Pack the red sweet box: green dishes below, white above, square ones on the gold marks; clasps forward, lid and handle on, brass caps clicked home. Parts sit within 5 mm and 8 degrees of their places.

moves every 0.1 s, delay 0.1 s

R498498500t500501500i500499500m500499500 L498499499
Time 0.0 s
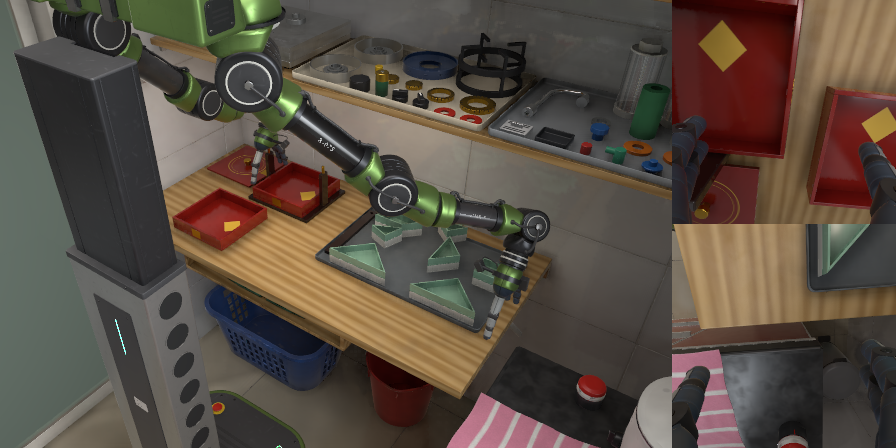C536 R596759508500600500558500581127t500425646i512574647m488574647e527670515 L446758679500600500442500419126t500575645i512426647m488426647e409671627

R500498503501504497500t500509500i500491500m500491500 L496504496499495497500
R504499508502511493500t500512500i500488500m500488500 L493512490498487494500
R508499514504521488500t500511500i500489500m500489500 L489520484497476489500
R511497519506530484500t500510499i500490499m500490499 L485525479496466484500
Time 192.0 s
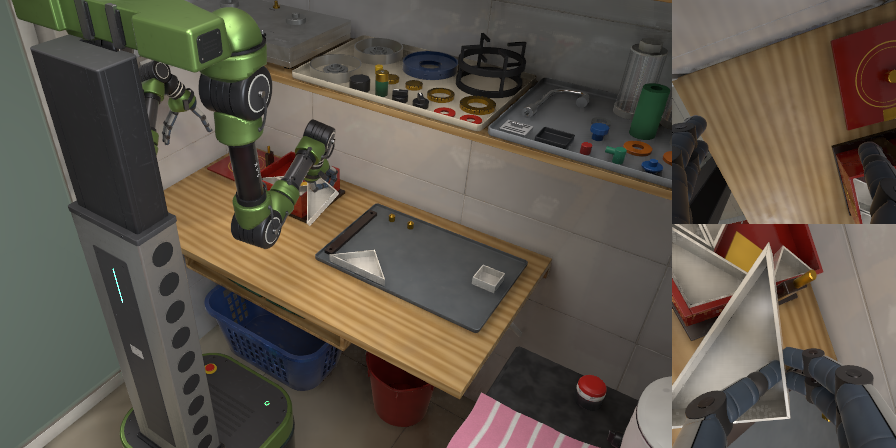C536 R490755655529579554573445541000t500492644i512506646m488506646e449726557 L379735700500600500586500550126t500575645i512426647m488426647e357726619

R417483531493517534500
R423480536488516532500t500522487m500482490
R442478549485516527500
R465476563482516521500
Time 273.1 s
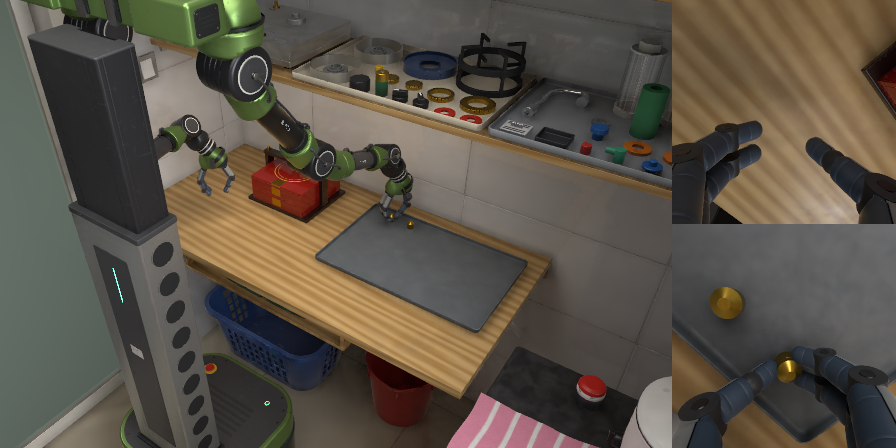C536 R547788654487599495408486464010t500488645i512514646m488515646e484697592 L404771671500600500599500511037t500528646i512473646m488473647e344711594

Rt500524487
Rt500523488
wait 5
R499493499
R499484499
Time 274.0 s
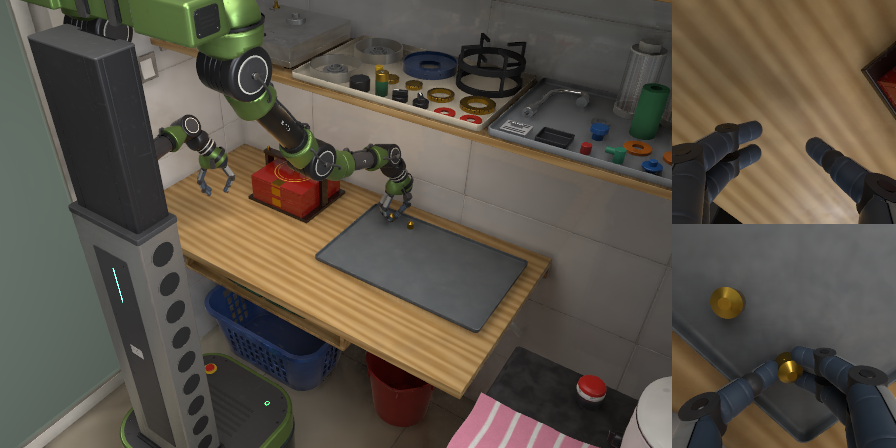C536 R547788654487599495408486464010t500488644i512514646m488515646e484697592 L404771671500600500599500511037t500528646i512473646m488473647e344711594

R499475499
R499469499
R499472499t500522489m500479490
R499480500
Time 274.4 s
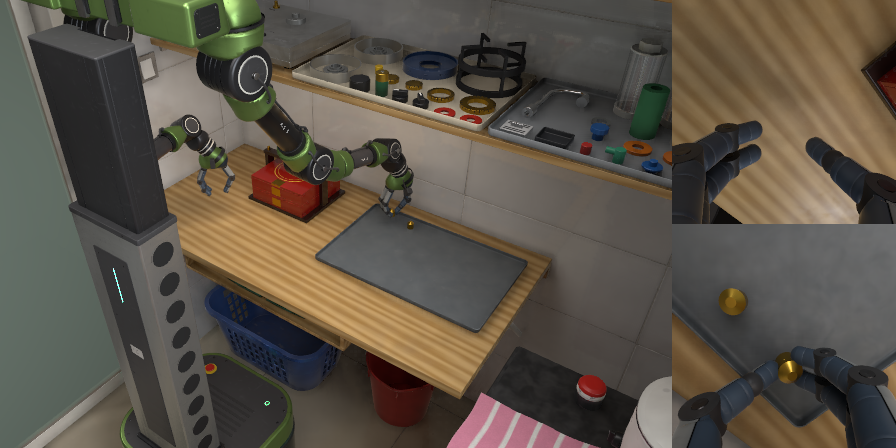C536 R547782654487599495408486464010t500488644i512514646m488515646e482699590 L404771671500600500599500511037t500528646i512473646m488473647e344711594

R499490499
hold
hold
hold
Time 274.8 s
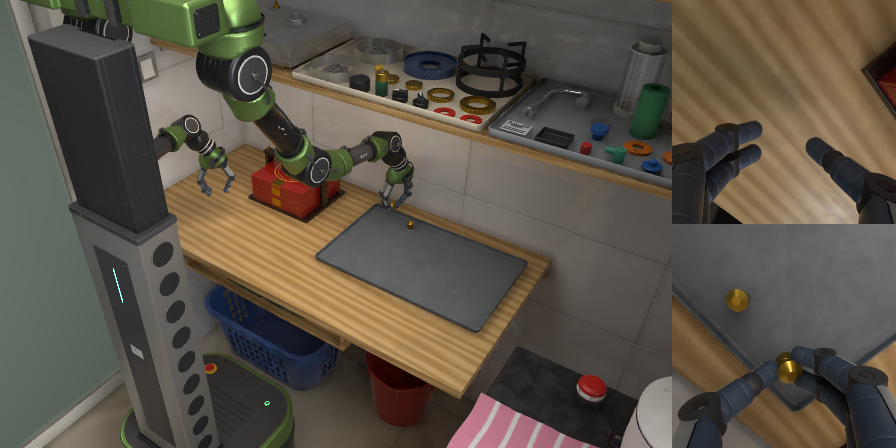C536 R547778654487599495408486464010t500488644i512514646m488515646e481700589 L404771671500600500599500511037t500528646i512473646m488473647e344711594

R490492503500503500500
R479484507500506500500
R465473513500511500500
R454465517500515500500
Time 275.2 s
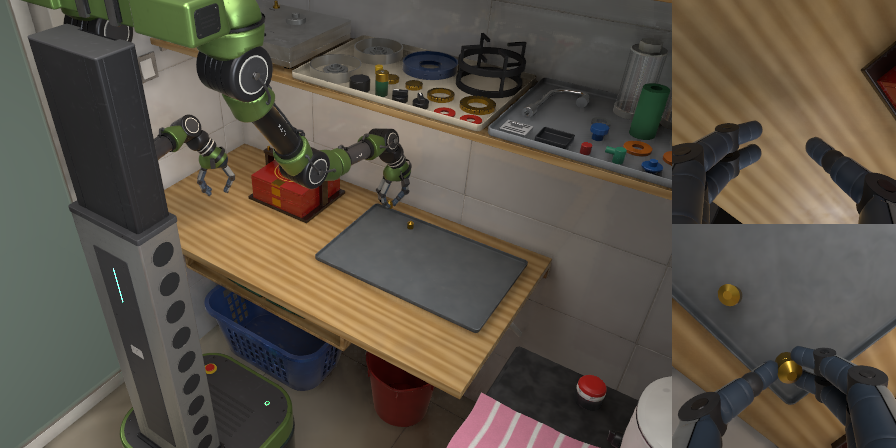C536 R544775656487599496407486467010t500488644i512514646m488515646e479701589 L404771671500600500599500511037t500528646i512473646m488473647e344711594

R445459520500519500500
R440455522500522500500
R437454523500524500500
R436455523500526500500
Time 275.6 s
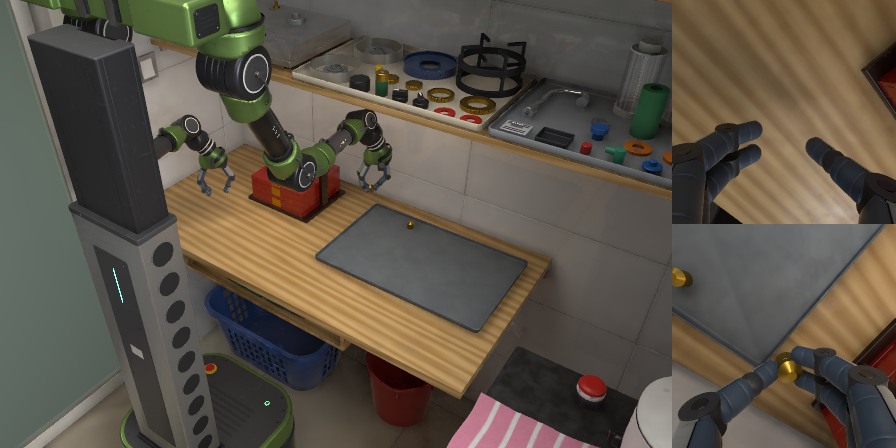C536 R527762663486599499402486487010t500488644i512514646m488515646e471704588 L404771671500600500599500511037t500528646i512473646m488473647e344711594

R435458523499525501500
R436462523499524501500
R439469522499520501500
R445476519500517501500
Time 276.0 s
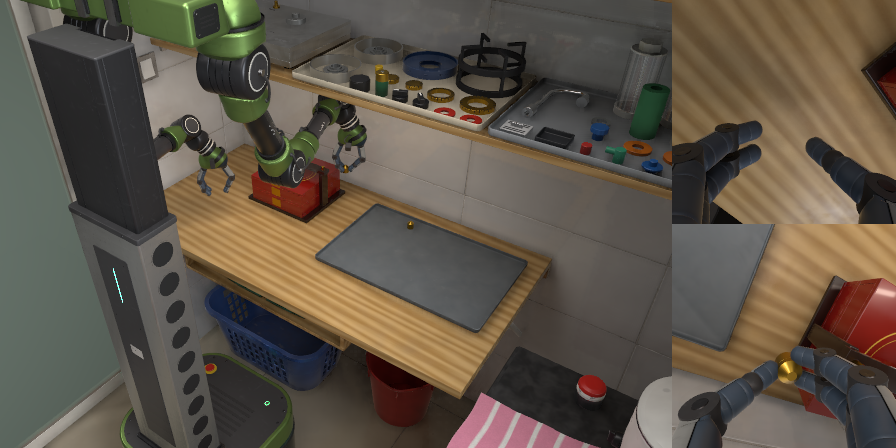C536 R508750671487599502402486513010t500488644i512514646m488515646e465704592 L404771671500600500599500511037t500528646i512473646m488473647e344711594

R454482515500513501500
R464486511500509501500
R477491506
R488495503
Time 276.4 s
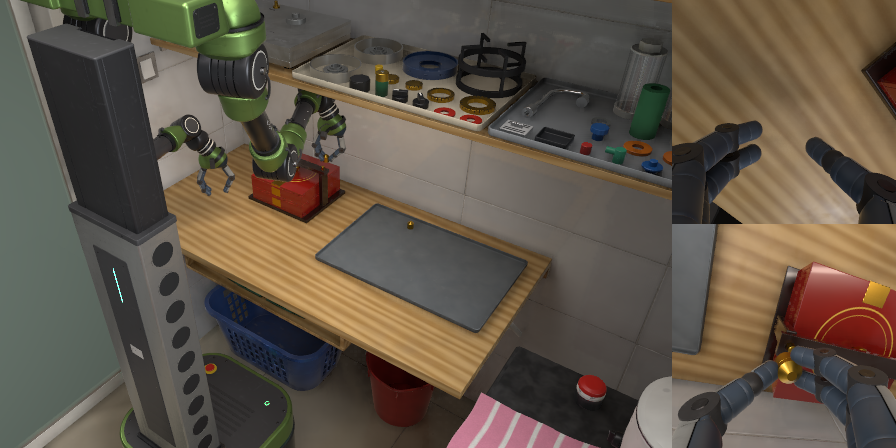C536 R493744676487599504405486527010t500488644i512514646m488515646e460702597 L403771671500600500599500511037t500528646i512473646m488473647e344711594

hold
hold
hold
hold
Rt500521490i500479490m500478490
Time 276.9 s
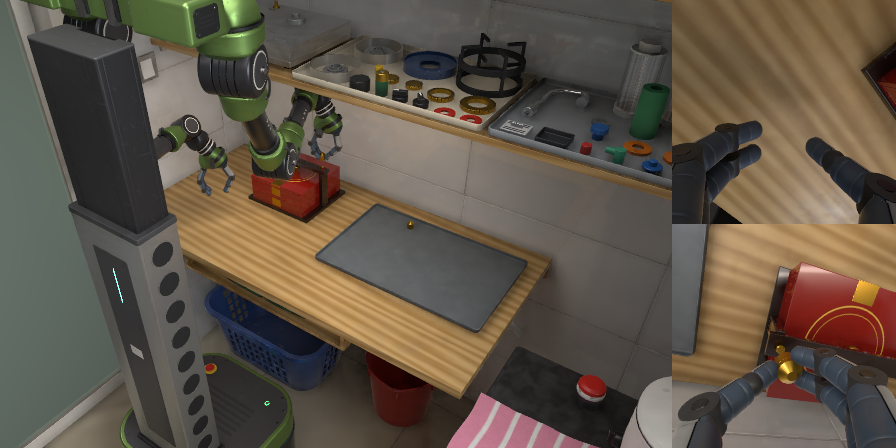C536 R491744677486599504405486528010t500488644i512514646m488515646e459702598 L403771671500600500599500511037t500528646i512473646m488473647e344711594

hold
R500499498
hold
hold
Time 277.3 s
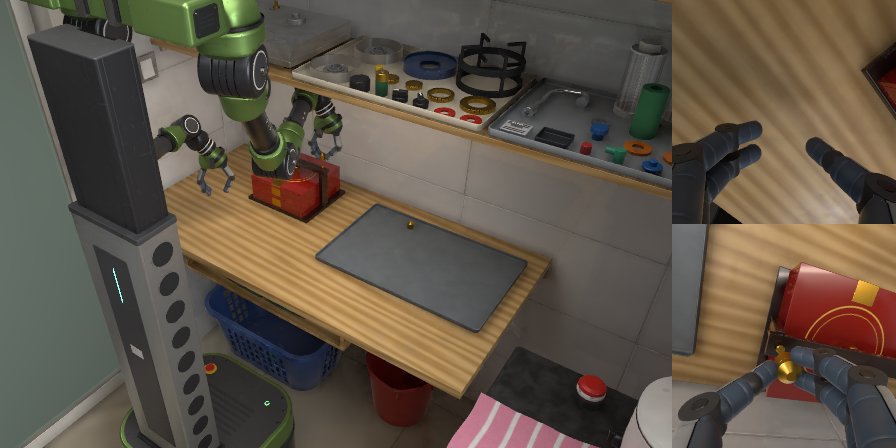C536 R491744677486599504405486528010t500488645i512514646m488514646e459702598 L403771671500600500599500511037t500528646i512473646m488473647e344711594

hold
R501504498500500501500
R501509497501500502500
R501513496
R501514496501500502500
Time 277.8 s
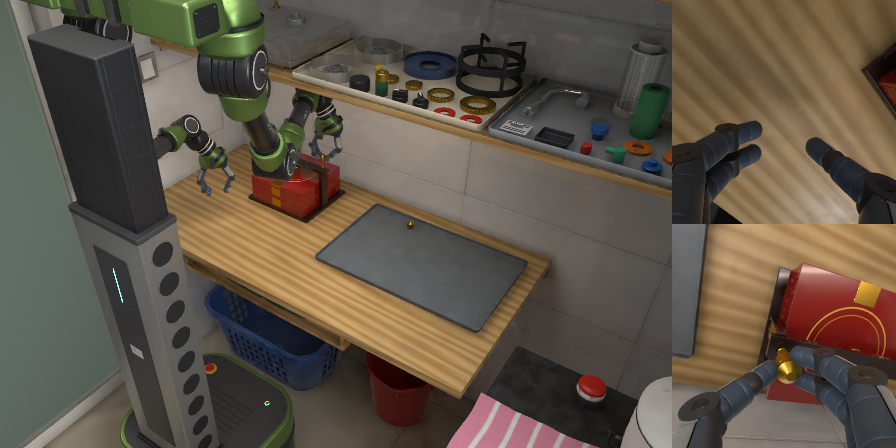C536 R492745676485599504405484528010t500488645i512514646m488514646e460702597 L403771671500600500599500511037t500528646i512473646m488473647e344711594

R500513497
R500512498
R500510499
R500509499
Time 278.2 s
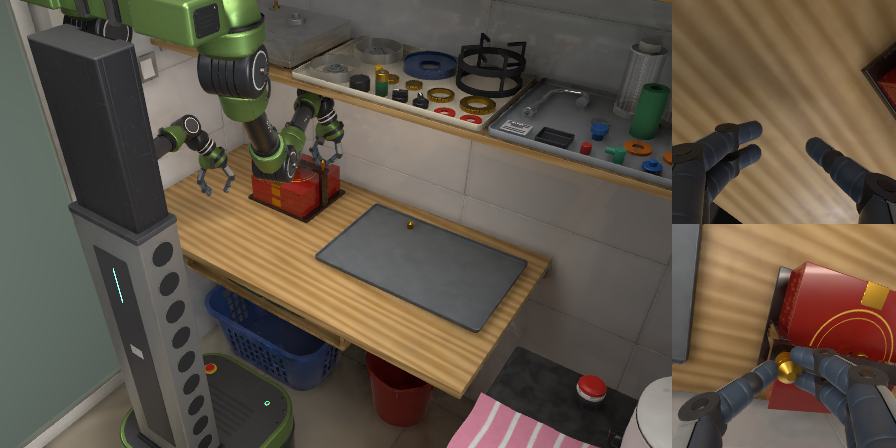C536 R492750676484599505405483528010t500488645i512514646m488514646e460703596 L403771671500600500599500511037t500528646i512473646m488473647e344711594

hold
R500504498
hold
hold
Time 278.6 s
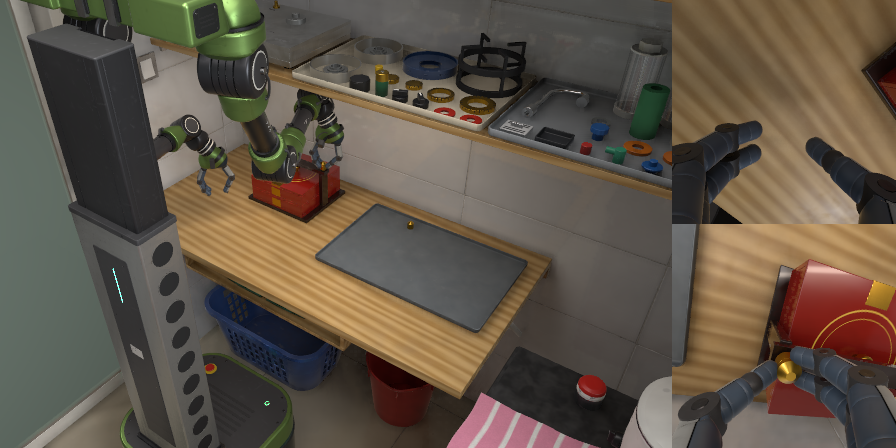C536 R492752676484599505405483528010t500488645i512514646m488514646e460703596 L403771671500600500599500511037t500528646i512473646m488473647e344711594

hold
R500504499
R500507499
R500509499
R500509498
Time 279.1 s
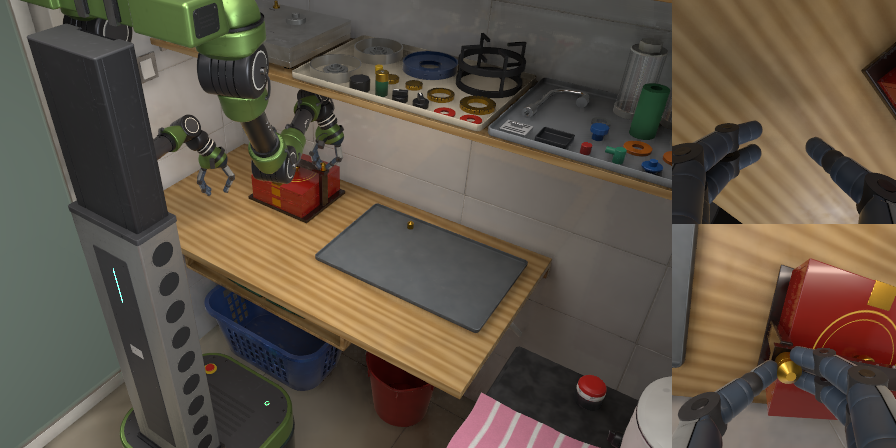C536 R492752676484599505405483528010t500488645i512514646m488514646e460703596 L403771671500600500599500511037t500528646i512473646m488473647e344711594

R500509498
hold
R500502498
R500497498
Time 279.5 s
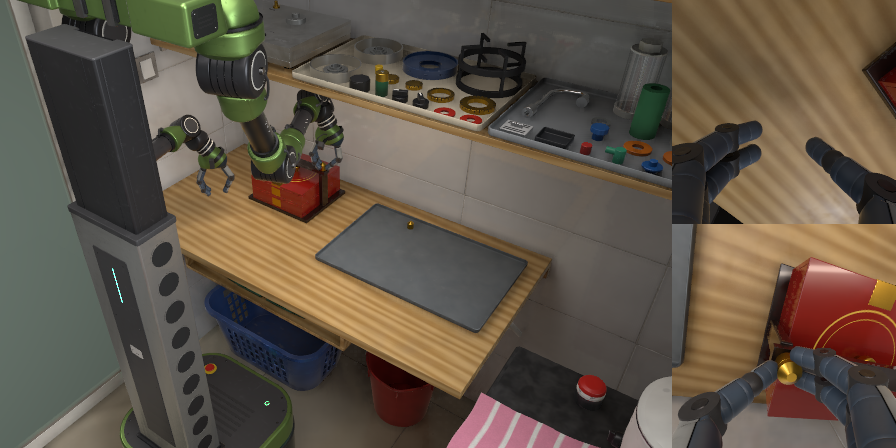C536 R492753676484599506405483528010t500488644i512514646m488514646e460703596 L403771671500600500599500511037t500528646i512473646m488473647e344711594

R500496498
hold
hold
hold
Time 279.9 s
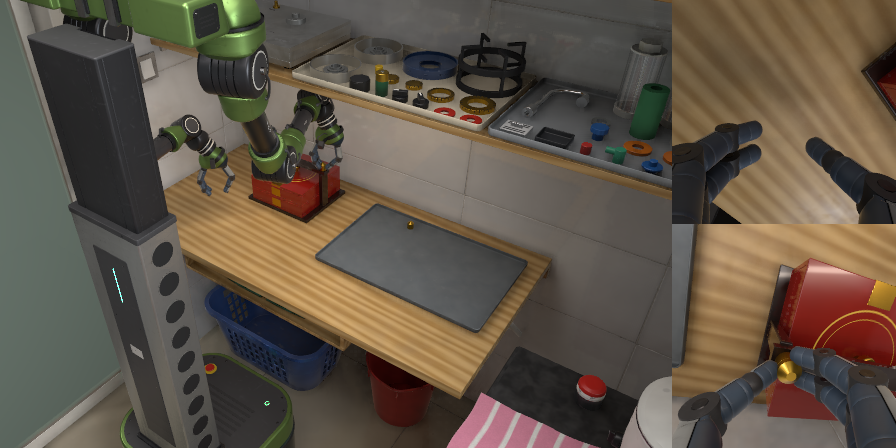C536 R492753676484599505406483528010t500488645i512514646m488514646e460703596 L404771671500600500599500511037t500528646i512473646m488473647e344711594

Rt500516493i500485494m500483492
Rt500506498i500495498m500494498
Rt500499500i500501500m500501500
Rt500498500i500502500m500502500
Rt500497500i500503500m500503500
Rt500496500i500503500m500503500
